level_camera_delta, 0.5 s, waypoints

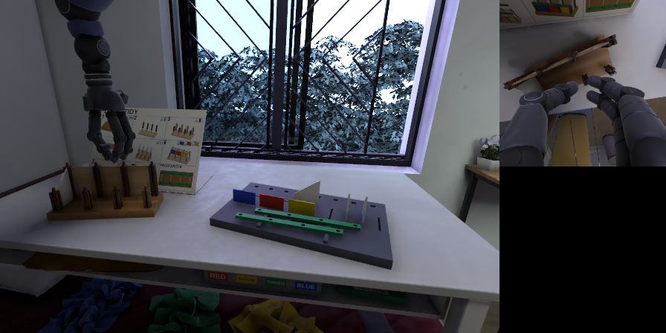R -373 193 695, 4 100 -2, 93 -5 -35, 15, tips 0 -19 177, 15 18 179, -15 18 178. Base. Camera 367, 0 31 95, 100 -1 0

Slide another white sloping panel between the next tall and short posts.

R696513501500566500501t500500500i500501500m500500500 B500500500
